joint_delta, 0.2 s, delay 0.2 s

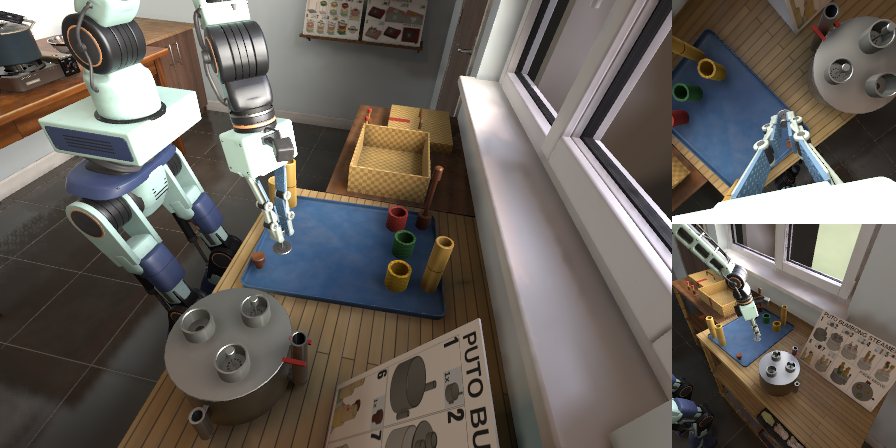R joints 5 28 -28 114 27 31 -24, 469 -230 191, 19 -9 -98, -45 -89 0, 12. Torso joints 405. Base. Camera 634 -643 586, -12 75 -66, 98 20 6

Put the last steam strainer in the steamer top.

R563507438450507562504488
